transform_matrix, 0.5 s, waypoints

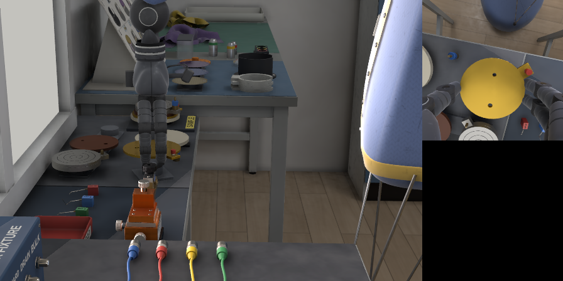R 591 48 69, 0 0 -100, -31 95 0, 110, tips 0 -68 177, 15 64 178, -15 65 178. Camera 200 1361 512, 19 -93 -30, -98 -20 1
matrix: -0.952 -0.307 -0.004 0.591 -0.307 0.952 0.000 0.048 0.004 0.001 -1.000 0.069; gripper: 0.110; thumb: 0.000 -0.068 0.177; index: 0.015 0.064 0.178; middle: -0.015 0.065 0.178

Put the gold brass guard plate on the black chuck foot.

matrix: -0.699 -0.715 -0.005 0.602 -0.715 0.699 0.000 -0.018 0.004 0.003 -1.000 0.072; gripper: 0.096; thumb: 0.000 -0.044 0.177; index: 0.015 0.046 0.178; middle: -0.015 0.044 0.178
